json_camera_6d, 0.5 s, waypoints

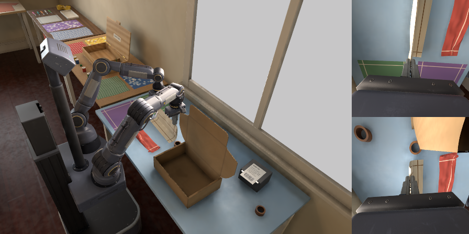R -7 32 1474, -3 77 63, -84 33 -44, 2. L -109 -70 1593, -3 78 63, -83 33 -44, 2. Base. Camera 1070, 3 -78 -63
{"right": {"position": [-0.007, 0.032, 1.474], "rotation": [0.548, 0.544, -0.636, -0.836, 0.325, -0.443], "gripper": 0.002}, "left": {"position": [-0.109, -0.070, 1.593], "rotation": [0.550, 0.540, -0.638, -0.835, 0.326, -0.444], "gripper": 0.002}, "base": [0.000, 0.000, 0.000]}

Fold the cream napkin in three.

{"right": {"position": [0.008, 0.043, 1.497], "rotation": [0.548, 0.544, -0.636, -0.836, 0.326, -0.442], "gripper": 0.003}, "left": {"position": [-0.094, -0.059, 1.616], "rotation": [0.550, 0.540, -0.637, -0.835, 0.326, -0.444], "gripper": 0.003}, "base": [0.000, 0.000, 0.000]}
